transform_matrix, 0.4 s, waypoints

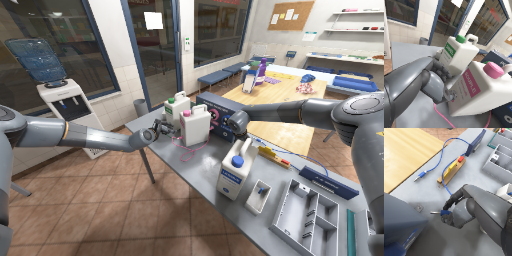R 657 -238 941, 49 17 -86, -42 -81 -40, 3, tips 17 32 123, 25 59 125, 6 45 64, -14 42 57. L 684 137 1016, 45 -73 -51, -83 -56 8, 34, tips 18 -21 124, 26 -72 124, 6 -72 124, -13 -40 66. Base. Camera 136 4 1477, 77 3 -63, 4 -100 0
right matrix: 0.765 -0.420 0.488 0.657 -0.555 -0.814 0.171 -0.238 0.325 -0.402 -0.856 0.941; gripper: 0.003; thumb: 0.017 0.032 0.123; index: 0.025 0.059 0.125; middle: 0.006 0.045 0.064; ring: -0.014 0.042 0.057
left matrix: 0.341 -0.827 0.446 0.684 -0.388 -0.556 -0.735 0.137 0.856 0.077 -0.511 1.016; gripper: 0.034; thumb: 0.018 -0.021 0.124; index: 0.026 -0.072 0.124; middle: 0.006 -0.072 0.124; ring: -0.013 -0.040 0.066
base: 0.000 0.000 0.000

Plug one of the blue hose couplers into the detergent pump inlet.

right matrix: 0.508 -0.662 0.551 0.649 -0.814 -0.577 0.057 -0.202 0.281 -0.478 -0.832 0.937; gripper: 0.000; thumb: 0.019 0.038 0.122; index: 0.024 0.052 0.123
left matrix: 0.341 -0.828 0.446 0.684 -0.388 -0.556 -0.735 0.136 0.856 0.077 -0.511 1.016; index: 0.026 -0.073 0.124; ring: -0.013 -0.040 0.067
